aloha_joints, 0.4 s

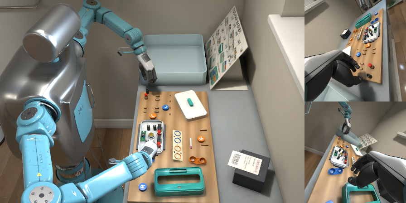R joints 110 74 -117 121 120 -32 -40, 420 -203 130, 0 25 -97, 42 88 23, 19, tips 15 30 124, 24 64 125, 6 64 126. L joints 62 91 -67 132 84 -42 -6, 385 299 108, 0 0 -100, -70 71 0, 23, tips 15 -28 124, 24 -66 126, 6 -66 125. Torso joints 267. Base. Camera 513 -891 1067, -7 73 -68, 100 5 -5
[1.077, 1.592, -1.170, 2.299, 1.467, -0.729, -0.097, 0.24, 0.015, -0.028, 0.124, 0.024, -0.066, 0.126, 0.006, -0.066, 0.125, 1.921, 1.294, -2.043, 2.106, 2.099, -0.551, -0.700, 0.20, 0.015, 0.030, 0.124, 0.024, 0.064, 0.125, 0.006, 0.064, 0.126, 0.267, 0.000, 0.000, 0.000]

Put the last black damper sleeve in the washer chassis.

[0.994, 1.554, -1.235, 2.275, 1.333, -0.629, -0.053, 0.24, 0.015, -0.028, 0.124, 0.024, -0.066, 0.126, 0.007, -0.066, 0.125, 1.921, 1.294, -2.043, 2.106, 2.099, -0.551, -0.700, 0.20, 0.015, 0.030, 0.125, 0.023, 0.064, 0.125, 0.006, 0.064, 0.126, 0.267, 0.000, 0.000, 0.000]
